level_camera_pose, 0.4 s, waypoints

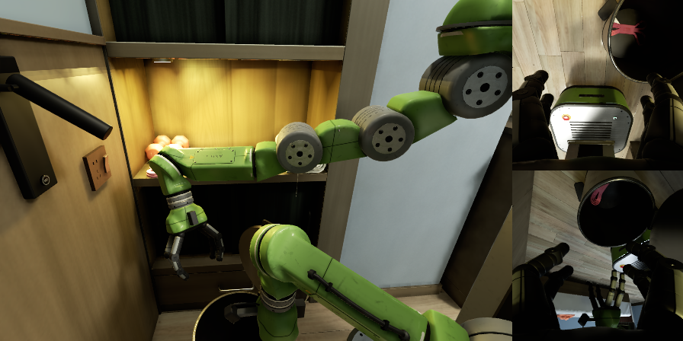R -134 459 470, 28 90 -34, 75 1 66, 75, tips 18 -45 147, 18 45 147, -18 45 146, -18 -45 147. L 41 519 301, 0 100 0, -9 0 100, 126, tips 18 74 147, 18 -74 147, -18 -74 147, -18 74 147. Camera 1008, 0 40 92, 100 -1 0
R466615368528590466575501566075t500500500i500500500m500500500r500500500 L510630325500600500491500600126t500500500i500500500m500500500r500500500

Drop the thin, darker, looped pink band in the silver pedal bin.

done
